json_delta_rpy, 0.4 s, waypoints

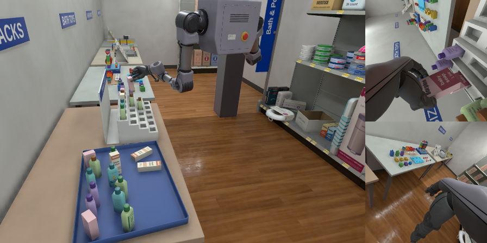R 432 -249 468, 0 0 -100, 100 0 0, 96, tips 15 -12 123, 26 105 124, 5 106 125, -16 106 122, -40 102 103. L 531 379 285, 10 90 -42, -99 11 0, 48, tips 15 -12 124, 23 -75 125, 5 -75 125, -12 -42 56, -28 -39 51. Base. Camera -1017 868 742, 77 -46 -44, -50 -86 3

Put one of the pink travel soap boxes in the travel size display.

{"right": {"position": {"x": 0.2, "y": 0.2, "z": -0.5}}, "left": {"position": {"x": 1.6, "y": -3.6, "z": -72.6}, "rotation": {"roll": 9.2, "pitch": -1.0, "yaw": -10.0}, "grip": 0.36, "thumb": {"thumb_x": 0.9, "thumb_y": -12.2, "thumb_z": -1.0}, "index": {"index_x": -0.9, "index_y": 6.3, "index_z": -1.0}, "middle": {"middle_x": 0.0, "middle_y": 6.3, "middle_z": -1.4}, "ring": {"ring_x": 0.1, "ring_y": 0.0, "ring_z": -0.1}, "little": {"little_x": 0.2, "little_y": -0.1, "little_z": -0.1}}, "base": {"forward": -0.6, "left": -0.2, "turn_left": 0.0}}
